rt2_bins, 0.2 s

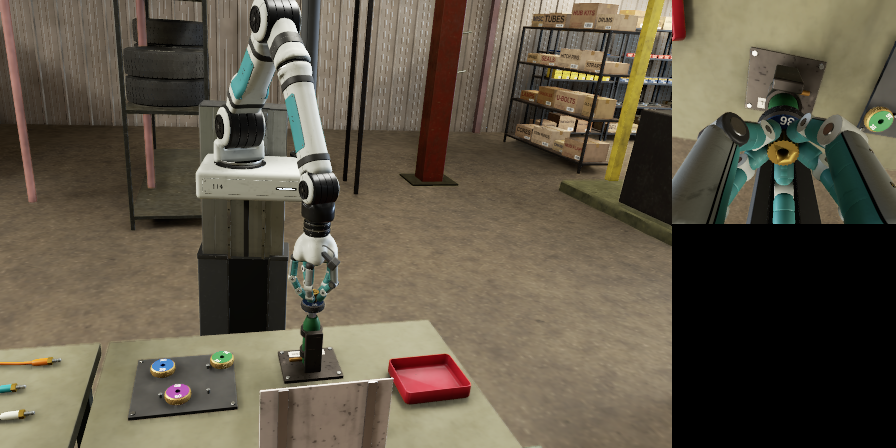R 473 202 201, 0 0 -100, -57 -82 0, 22, tips 0 -18 147, 17 -5 146, 11 15 147, -12 16 147, -18 -6 147. Base. Camera 1567 128 786, -93 10 -35, 8 99 6

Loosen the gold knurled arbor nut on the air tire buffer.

0 128 128 128 128 128 161 244 128 128 127 127 128 128 128 127 127 129 127 127 129 128 128 128 128 128
